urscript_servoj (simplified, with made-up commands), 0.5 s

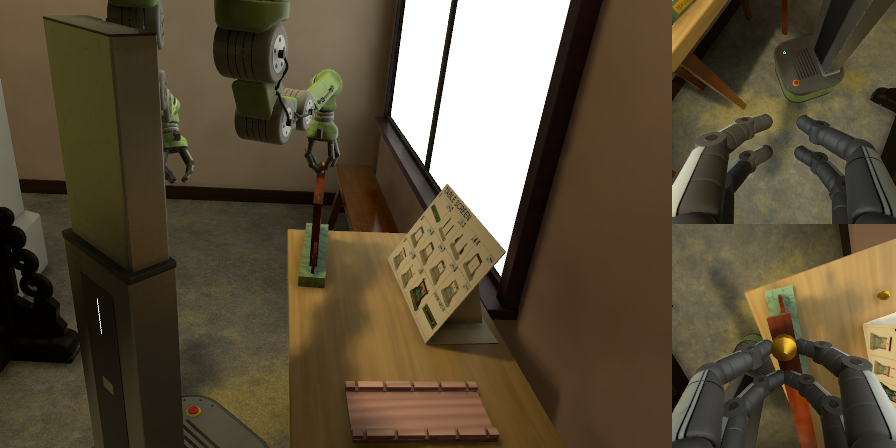R joints -26 27 45 25 138 121 -135, 583 44 271, 0 -1 -100, 49 -87 1, 19, tips 18 -17 146, 18 18 146, -18 4 145, -18 -5 145. L joints 51 16 35 33 130 148 50, 352 464 157, -17 -49 -85, -94 34 -1, 24, tips 19 20 146, 18 -20 147, -18 -20 146, -18 20 147. Torso joints 848. Base. Camera -624 -1000 842, 71 56 -43, 65 -75 8
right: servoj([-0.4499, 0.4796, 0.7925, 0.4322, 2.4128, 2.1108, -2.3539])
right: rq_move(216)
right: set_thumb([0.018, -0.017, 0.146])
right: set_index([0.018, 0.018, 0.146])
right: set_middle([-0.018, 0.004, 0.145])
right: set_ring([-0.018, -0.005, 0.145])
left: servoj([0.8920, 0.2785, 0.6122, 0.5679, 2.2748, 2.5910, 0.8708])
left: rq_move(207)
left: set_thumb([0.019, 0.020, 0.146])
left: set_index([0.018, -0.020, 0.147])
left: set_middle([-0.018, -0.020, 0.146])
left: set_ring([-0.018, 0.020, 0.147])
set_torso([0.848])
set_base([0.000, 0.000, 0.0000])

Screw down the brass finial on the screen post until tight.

right: servoj([-0.4671, 0.5080, 0.7089, 0.5110, 2.3867, 2.1531, -1.8212])
right: rq_move(247)
right: set_thumb([0.018, 0.008, 0.133])
right: set_index([0.018, -0.018, 0.126])
right: set_middle([-0.018, -0.029, 0.122])
right: set_ring([-0.018, 0.028, 0.122])
left: set_thumb([0.019, 0.019, 0.147])
left: set_middle([-0.018, -0.019, 0.146])
